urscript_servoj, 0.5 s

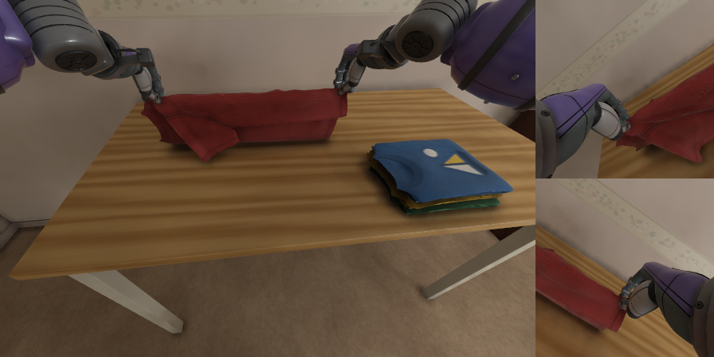R joints 133 55 -88 95 -121 53 -132, 689 -239 171, 30 7 -95, 95 4 31, 0, tips 17 47 121, 21 59 125, 3 54 123, -12 52 122. L joints -28 135 66 98 57 -52 69, 687 191 172, 31 1 -95, -95 -1 -31, 0, tips 15 -46 121, 20 -60 125, 5 -60 125, -12 -54 122. Torso joints 271. Base. Head -6 45. Camera 207 -9 376, 70 -7 -71, -11 -99 0
servoj([2.3174, 0.9608, -1.5340, 1.6516, -2.1077, 0.9337, -2.3016]) # right
rq_move(255) # right
set_thumb([0.017, 0.047, 0.121]) # right
set_index([0.021, 0.059, 0.125]) # right
set_middle([0.003, 0.054, 0.123]) # right
set_ring([-0.012, 0.052, 0.122]) # right
servoj([-0.4890, 2.3502, 1.1459, 1.7039, 0.9884, -0.9058, 1.2063]) # left
rq_move(255) # left
set_thumb([0.015, -0.046, 0.121]) # left
set_index([0.020, -0.060, 0.125]) # left
set_middle([0.005, -0.060, 0.125]) # left
set_ring([-0.012, -0.054, 0.122]) # left
set_torso([0.271])
set_base([0.000, 0.000, 0.0000])
set_head([-0.1056, 0.7855])

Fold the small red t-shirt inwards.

servoj([2.2062, 1.0926, -1.5355, 1.8518, -2.3729, 0.8009, -2.0829]) # right
set_thumb([0.021, 0.076, 0.102]) # right
set_index([0.020, 0.034, 0.114]) # right
set_middle([0.005, 0.046, 0.119]) # right
servoj([-0.5612, 2.2527, 1.1323, 1.9126, 0.6307, -0.9367, 1.4738]) # left
set_thumb([0.021, -0.076, 0.102]) # left
set_index([0.020, -0.035, 0.114]) # left
set_middle([0.005, -0.047, 0.119]) # left
